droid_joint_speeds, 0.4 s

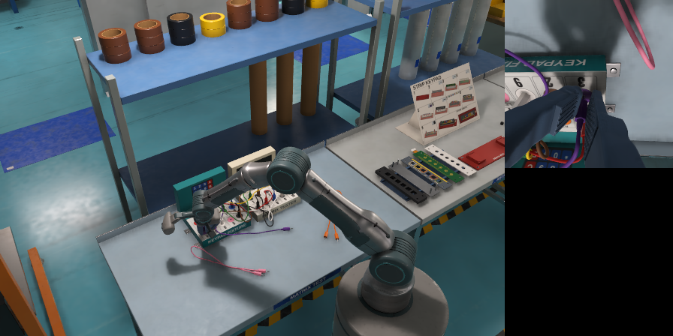R joints -33 48 85 -32 34 80, 656 320 64, 39 -10 -92, 36 93 5, 10. Torso joints 204. Base. Camera -483 817 1347, 65 -42 -63, -57 -82 -3

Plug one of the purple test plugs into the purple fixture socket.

[0.00, 0.05, 0.00, -0.03, -0.03, 0.05, 1.00, 0.000, 0.000, 0.000, 0.000]
